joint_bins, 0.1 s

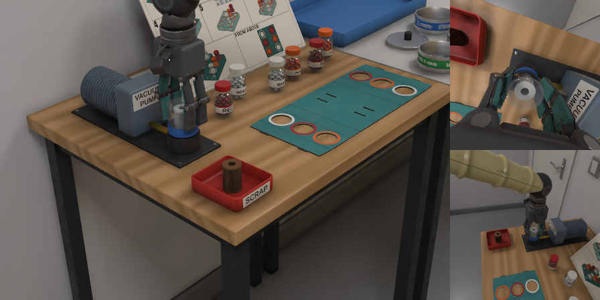R joints 121 -11 17 59 -11 -62 109, 936 48 79, 0 0 -100, 100 7 0, 53. Torso joints 582. Camera -10 778 697, 65 -57 -51, -67 -74 -3

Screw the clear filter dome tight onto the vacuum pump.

129 123 119 127 140 128 164 99 128
